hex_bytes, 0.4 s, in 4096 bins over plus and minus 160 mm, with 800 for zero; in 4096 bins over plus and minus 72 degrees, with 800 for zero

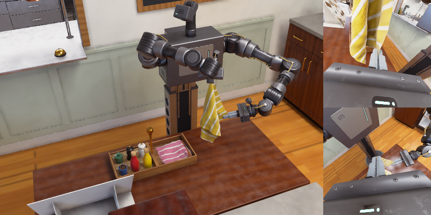R 203 808 1395, 14 64 76, 98 0 -18, 2. L 293 1076 1435, -97 24 4, 4 0 100, 2. Base. Camera 1272, -3 57 82, 100 4 0

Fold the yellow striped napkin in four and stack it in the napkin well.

8037F682F6F87ED8D9F8086790C5EB87A6EB7D1F81800800800
